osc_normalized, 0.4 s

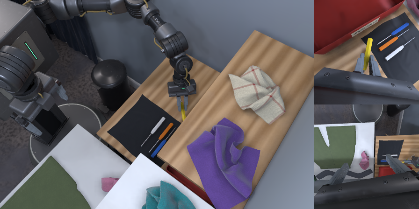R 438 -128 1208, 0 0 -100, 0 100 0, 110. L 709 216 864, 27 -42 -87, -84 -54 -1, 15. Base. Camera 858 -269 1842, -23 41 -88, 90 44 -3

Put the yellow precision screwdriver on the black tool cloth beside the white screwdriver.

[0.000, 0.000, 0.000, 0.000, 0.000, 0.000, -1.00, -0.116, -0.287, 0.012, -0.005, 0.005, -0.433, 0.77, 0.000, 0.000, 0.000]
